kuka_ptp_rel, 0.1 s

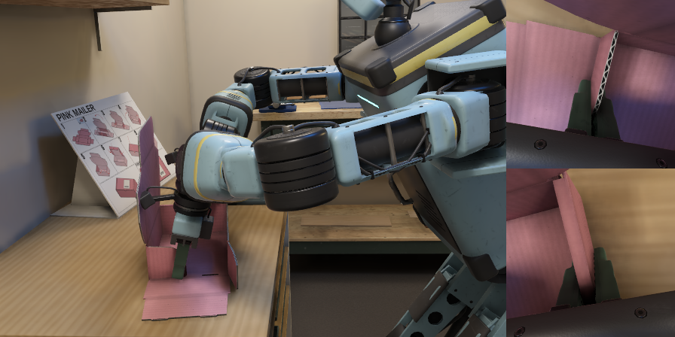R joints 117 26 -103 103 -115 73 -97, 545 -87 24, 35 0 -94, 0 -100 0, 10. L joints 113 33 -98 100 -110 75 -109, 552 139 17, 25 -1 -97, -1 -100 1, 2. Torso joints 392. Base. Camera 435 1101 457, -3 -97 -25, -100 4 -4

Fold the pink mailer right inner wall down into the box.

R: PTP_REL {A1 0.01, A2 -0.03, A3 0.02, A4 -0.06, A5 0.04, A6 0.06, A7 0.07}
R: GRIP(0.0)
L: PTP_REL {A1 0.26, A2 0.15, A3 0.14, A4 0.39, A5 0.02, A6 0.23, A7 0.29}
L: GRIP(24.3)
